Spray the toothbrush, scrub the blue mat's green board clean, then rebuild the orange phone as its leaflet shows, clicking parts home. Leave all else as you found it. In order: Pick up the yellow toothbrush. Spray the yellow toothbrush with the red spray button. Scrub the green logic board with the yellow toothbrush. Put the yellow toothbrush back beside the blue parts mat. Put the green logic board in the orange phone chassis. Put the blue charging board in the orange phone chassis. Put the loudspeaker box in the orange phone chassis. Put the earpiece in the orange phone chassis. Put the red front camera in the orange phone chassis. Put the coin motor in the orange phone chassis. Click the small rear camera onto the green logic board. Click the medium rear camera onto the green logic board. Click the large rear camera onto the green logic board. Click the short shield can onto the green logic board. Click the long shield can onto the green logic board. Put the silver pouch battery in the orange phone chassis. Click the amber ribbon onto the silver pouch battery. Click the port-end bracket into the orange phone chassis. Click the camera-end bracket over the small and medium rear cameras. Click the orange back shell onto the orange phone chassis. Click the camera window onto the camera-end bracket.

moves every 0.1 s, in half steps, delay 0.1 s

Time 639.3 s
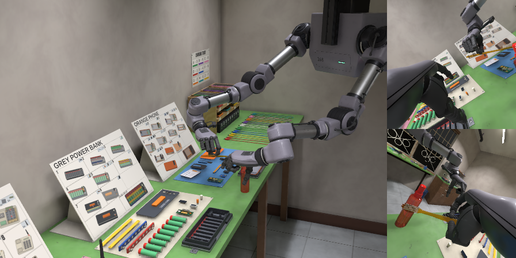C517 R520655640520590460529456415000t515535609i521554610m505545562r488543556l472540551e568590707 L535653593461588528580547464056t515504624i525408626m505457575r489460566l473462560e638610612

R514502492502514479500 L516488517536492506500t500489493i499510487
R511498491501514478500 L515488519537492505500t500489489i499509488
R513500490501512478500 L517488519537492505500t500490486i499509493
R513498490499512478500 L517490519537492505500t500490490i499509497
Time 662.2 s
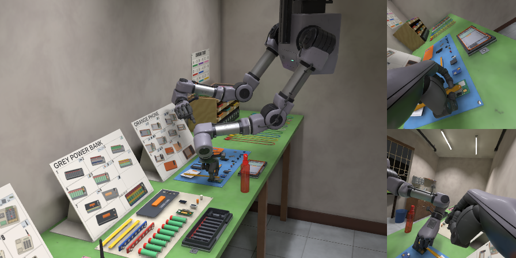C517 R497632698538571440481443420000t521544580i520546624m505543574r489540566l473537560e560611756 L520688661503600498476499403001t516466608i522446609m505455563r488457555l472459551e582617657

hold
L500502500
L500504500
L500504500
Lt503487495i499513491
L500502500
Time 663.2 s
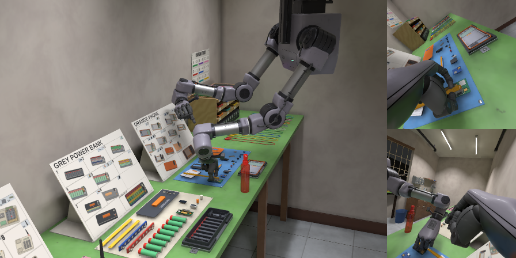C517 R497632698538571440481443420000t521544580i520546624m505543574r489540566l473537560e560611756 L519689662503600498476499403001t516466609i522446609m505455563r488457555l472459551e581616657

hold
L496504502
L493504503
L504502500
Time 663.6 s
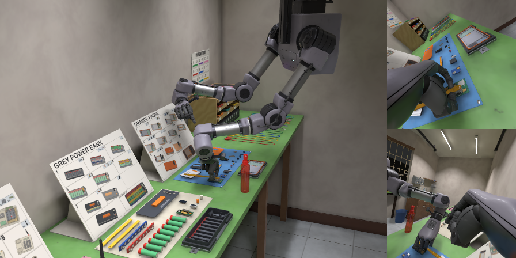C517 R497632698538571440481443420000t521544580i520546624m505543574r489540566l473537560e560611756 L519689662503600498476499403001t516466609i522446609m505455563r488457555l472459551e582616657

L510502498
L496502502
L493504503
L504502498
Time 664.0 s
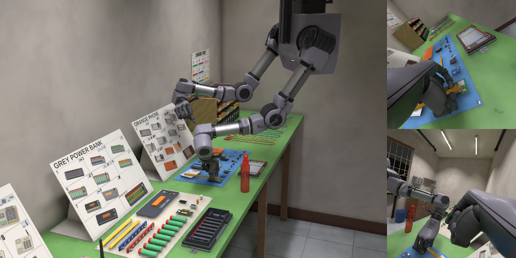C517 R497632698538571440481443420000t521544580i520546624m505543574r489540566l473537560e560611756 L519689662503600498476499403001t516466609i522446609m505455563r488457555l472459551e582616657

hold
L497504503
L493504503
L504502498
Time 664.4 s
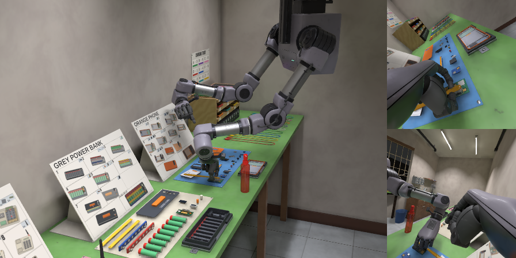C517 R497632698538571440481443420000t521544580i520546624m505543574r489540566l473537560e560611756 L519689662503600498476499403001t516466609i522446609m505455563r488457555l472459551e582616657

hold
L499502503
L493504503
L504504498
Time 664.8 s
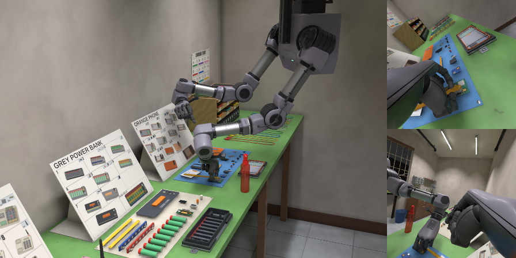C517 R497632698538571440481443420000t521544580i520546624m505543574r489540566l473537560e560611756 L519689662503600498476499403001t516466609i522446609m505455563r488457555l472459551e582616657

hold
L499502503
hold
L504504500
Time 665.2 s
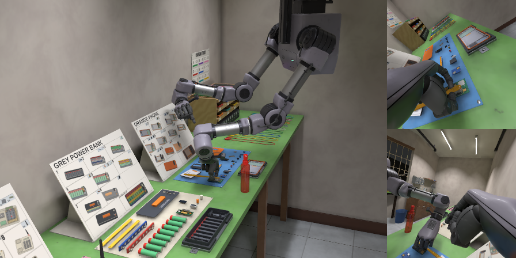C517 R497632698538571440481443420000t521544580i520546624m505543574r489540566l473537560e560611756 L519689662503600498476499403001t516466609i522446609m505455563r488457555l472459551e582616657

hold
L498502501
hold
L505504498
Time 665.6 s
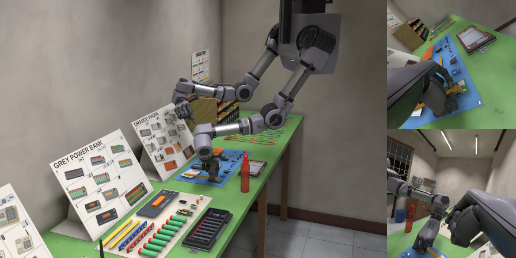C517 R497632698538571440481443420000t521544580i520546624m505543574r489540566l473537560e560611756 L519689662503600498476499403001t516466609i522446609m505455563r488457555l472459551e582616657

L507502497
L496502502
L493504503
L504504500
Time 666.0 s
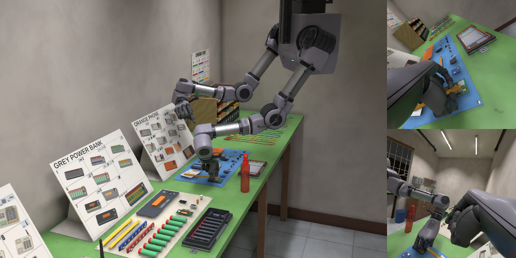C517 R497632698538571440481443420000t521544580i520546624m505543574r489540566l473537560e560611756 L519689662503600498476499403001t516466609i522446609m505455563r488457555l472459551e582616657

L510502498
L499502503
L495504502
L504504498
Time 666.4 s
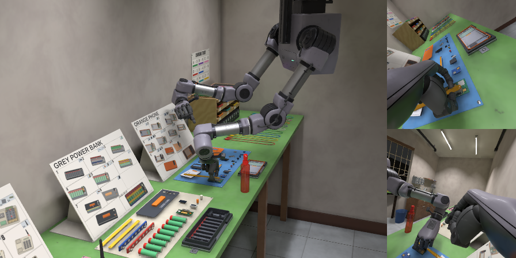C517 R497633698538571440481443420000t521544580i520546624m505543574r489540566l473537560e560611756 L519689662503600498476499403001t516466609i522446609m505455563r488457555l472459551e582616657

L509502496
L498502501
hold
L504504498
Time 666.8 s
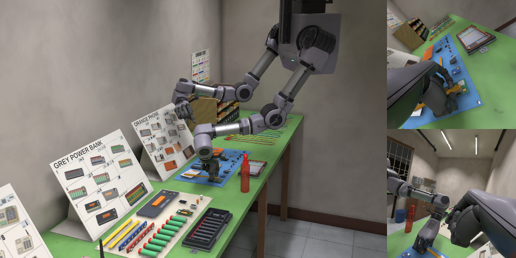C517 R497632698538571440481443420000t521544580i520546624m505543574r489540566l473537560e560611756 L519689662503600498476499403001t516466609i522446609m505455563r488457555l472459551e582616657

L512502497
L504502500
L496504502
hold
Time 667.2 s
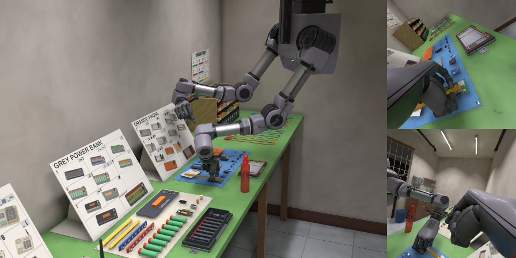C517 R497632698538571440481443420000t521544580i520546624m505543574r489540566l473537560e560611756 L520689661503600498476499403001t516466609i522446609m505455563r488457555l472459551e582617657

hold
hold
L503498507
L508494512
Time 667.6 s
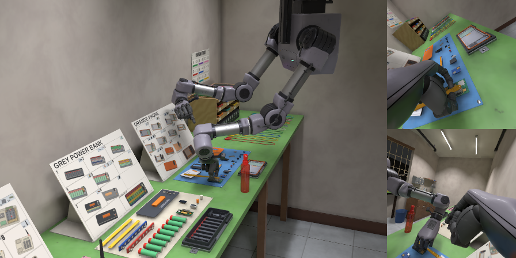C517 R497632698538571440481443420000t521544580i520546624m505543574r489540566l473537560e560611756 L520689661503600498476499403001t516466609i522446609m505455563r488457555l472459551e582616657

L505496511t502487494i499512492
L502500505
L499502503
hold
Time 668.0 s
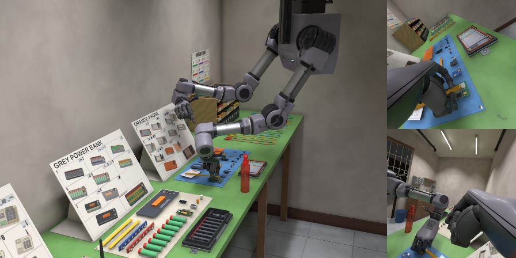C517 R497632698538571440481443420000t521544580i520546624m505543574r489540566l473537560e560611756 L521689663503600498476499403001t515466608i522446609m505455563r488457555l472459551e583617658

hold
hold
hold
L500502500
hold
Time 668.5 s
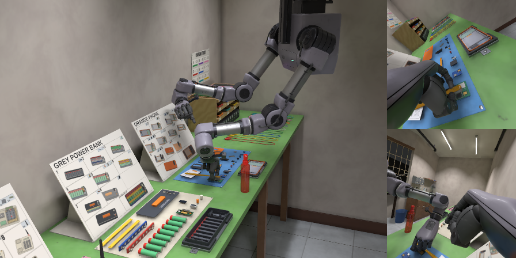C517 R497632698538571440481443420000t521544580i520546624m505543574r489540566l473537560e560611756 L521689663503600498476499403001t515466608i522446609m505455563r488457555l472459551e583617659

hold
L498504501
L493504503
L496502502
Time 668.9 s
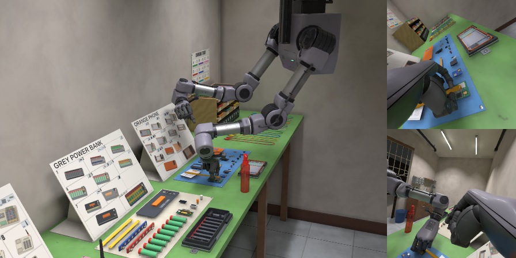C517 R497632698538571440481443420000t521544580i520546624m505543574r489540566l473537560e560611756 L520689663503600498476499403001t515466608i522446609m505455563r488457555l472459551e583617659

L511502495
L511504495
L496504502
hold
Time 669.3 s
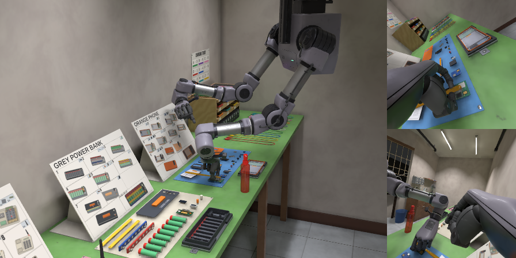C517 R497632698538571440481443420000t521544580i520546624m505543574r489540566l473537560e560611756 L521689663503600498476499403001t515466608i522446609m505455563r488457555l472459551e584617658

L506504499
L512502497
L499504503
hold
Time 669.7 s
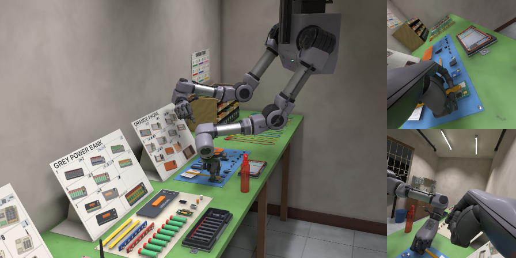C517 R497632698538571440481443420000t521544580i520546624m505543574r489540566l473537560e560611756 L521689663503600498476499403001t515466608i522446609m505455563r488457555l472459551e584617658

L504502498
hold
L496504502
L491504504
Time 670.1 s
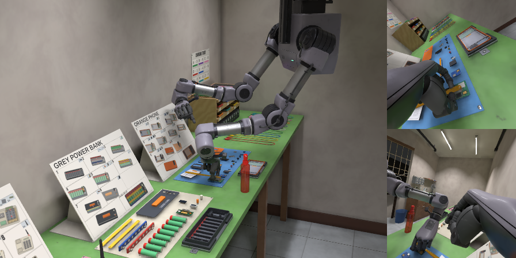C517 R497632698538571440481443420000t521544580i520546624m505543574r489540566l473537560e560611756 L521689663503600498476499403001t515466608i522446609m505455563r488457555l472459551e584617658

L504504498
L510502498
L499504503
hold
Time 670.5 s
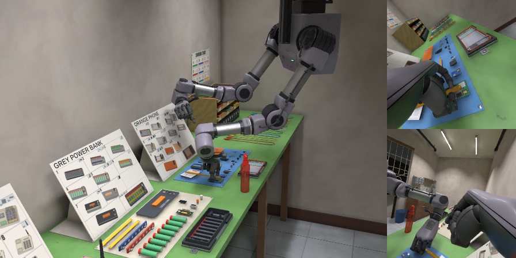C517 R497632698538571440481443420000t521544580i520546624m505543574r489540566l473537560e560611756 L521689663503600498476499403001t515466608i522446609m505455563r488457555l472459551e583617658

L506504499
L510502498
L496504502
L493504503
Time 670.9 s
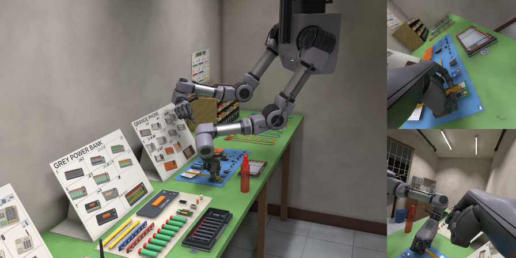C517 R497632698538571440481443420000t521544580i520546624m505543574r489540566l473537560e560611756 L521689663503600498476499403001t515466608i522446609m505455563r488457555l472459551e584617658

L504502498
hold
L496504502
L493504503
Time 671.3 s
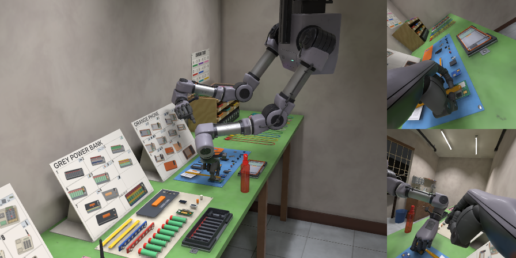C517 R497632698538571440481443420000t521544580i520546624m505543574r489540566l473537560e560611756 L521689663503600498476499403001t515466608i522446609m505455563r488457555l472459551e583617658

L506502499
L510502498
L496502502
L491504504
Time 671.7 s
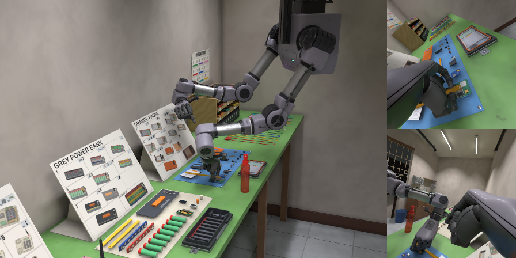C517 R497632698538571440481443420000t521544580i520546624m505543574r489540566l473537560e560611756 L521689663503600498476499403001t515466608i522446609m505455563r488457555l472459551e584617658

L504504498
L510502498
L499502503
hold
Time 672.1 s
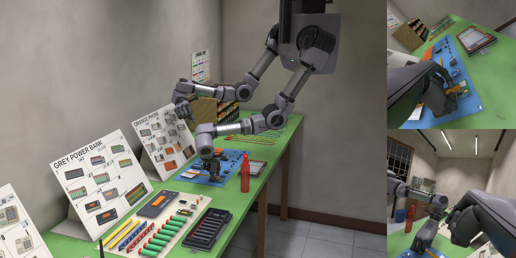C517 R497632698538571440481443420000t521544580i520546624m505543574r489540566l473537560e560611756 L521689663503600498476499403001t515466608i522446609m505455563r488457555l472459551e583617658

L504504498
hold
L496502502
L493502503
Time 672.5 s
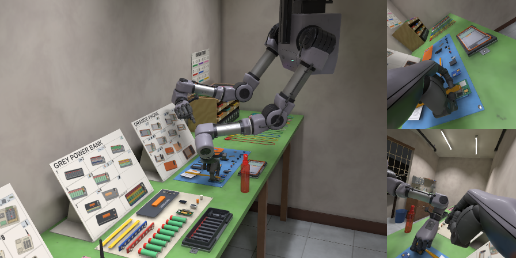C517 R497632698538571440481443420000t521544580i520546624m505543574r489540566l473537560e560611756 L521689663503600498476499403001t515466608i522446609m505455563r488457555l472459551e583617658

L506504499
L512502497
L506502499
L496504502
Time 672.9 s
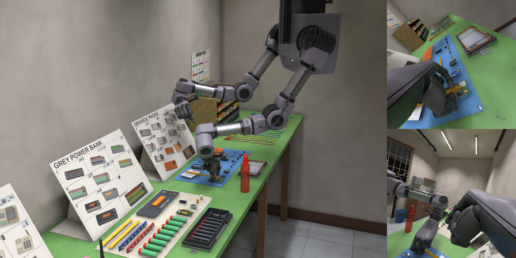C517 R497632698538571440481443420000t521544580i520546624m505543574r489540566l473537560e560611756 L521689663503600498476499403001t515466608i522446609m505455563r488457555l472459551e584617658

hold
hold
hold
hold
L489488505
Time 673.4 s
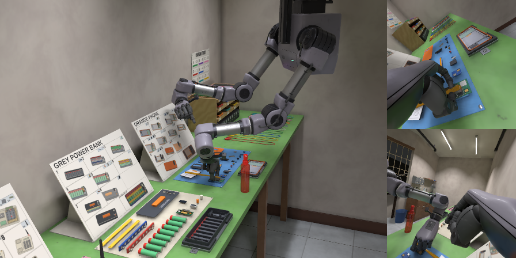C517 R497632698538571440481443420000t521544580i520546624m505543574r489540566l473537560e560611756 L521689663503600498476499403001t515466608i522446609m505455563r488457555l472459551e583617658

L480472509
L470466511
L469474509
L475482507
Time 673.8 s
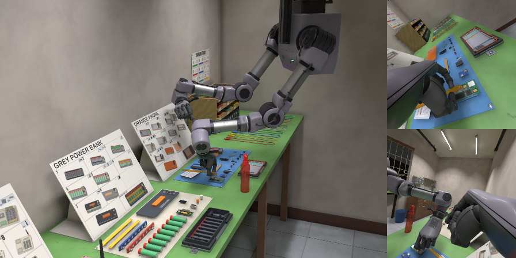C517 R497632698538571440481443420000t521544580i520546624m505543574r489540566l473537560e560611756 L516684665503600498476499403001t515466608i522446609m505455563r488457555l472459551e581616659

L486490504
L495496502
hold
hold
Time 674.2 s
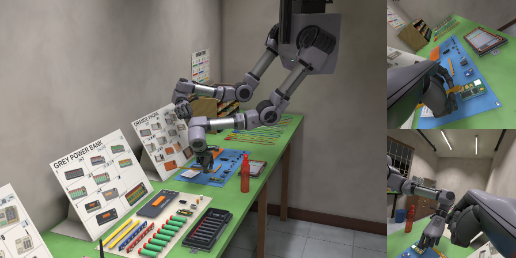C517 R497632698538571440481443420000t521544580i520546624m505543574r489540566l473537560e560611756 L513682666503600498476499403001t515466608i522446609m505455563r488457555l472459551e577613660

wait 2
L512506497
L524514496
L536520493
L538522492
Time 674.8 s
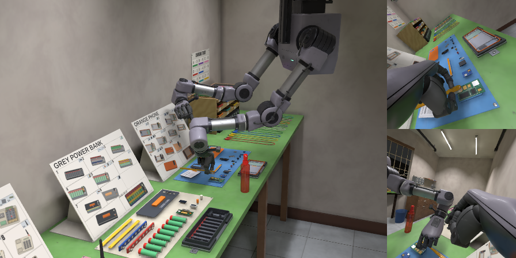C517 R497632698538571440481443420000t521544580i520546624m505543574r489540566l473537560e560611756 L516684665503600498476499403001t515466608i522446609m505455563r488457555l472459551e579615660

L530520493
L518514496
L506508499
L501506502
